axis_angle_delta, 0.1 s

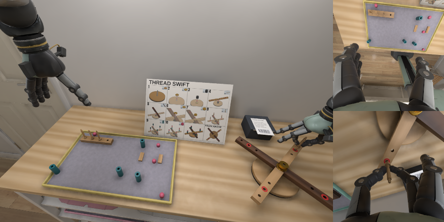R 592 -501 121, 2 8 -100, 27 96 8, 3, tips 0 -12 145, 23 78 145, 0 9 147, -23 86 142. L 470 366 355, 0 0 -100, 0 -100 0, 126, tips 0 76 145, 23 -74 147, 0 -74 147, -23 -74 147. Base. Camera 140 9 615, 77 9 -64, 11 -99 0

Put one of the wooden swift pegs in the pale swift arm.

right position: -0.1 -0.1 -0.2; gripper: 0.0; thumb: 0.0 0.7 -0.3; index: 0.0 0.0 0.0; middle: 0.0 -1.1 -0.4; ring: 0.0 0.2 -0.2
left position: 0.0 0.0 0.0; rotation: -1.00 0.08 -0.01 0.1
base: 0.0 0.0 0.0
